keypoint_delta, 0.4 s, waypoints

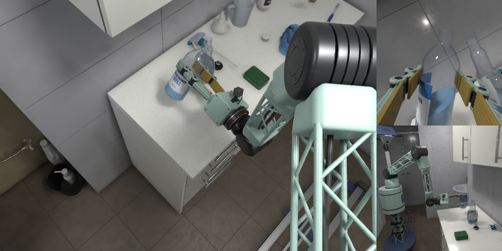R 47 806 650, -59 0 81, 65 59 47, 78. Camera 1001, 4 89 46, 100 -5 0

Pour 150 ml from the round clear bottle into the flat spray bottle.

R476482524519485514483518487
